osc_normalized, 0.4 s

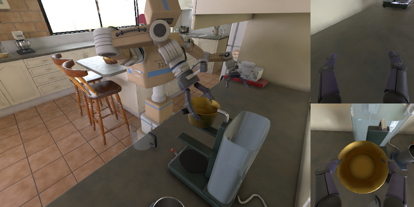R 566 -358 273, 69 0 -72, 0 -100 -1, 97, tips 0 -57 146, 0 57 146. L 480 366 74, 59 -67 -45, -76 -65 -4, 126, tips 0 75 146, 0 -74 147. Camera 734 -768 562, -60 59 -54, 71 70 -3

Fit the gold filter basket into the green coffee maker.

[0.026, -0.062, -0.016, 0.000, 0.000, 0.000, -0.30, 0.000, 0.000, 0.000, 0.000, 0.000, 0.000, -0.001, 0.003, -0.001, 0.000, 0.000, 0.000, -1.00, 0.000, 0.000, 0.000, 0.000, 0.000, 0.000]
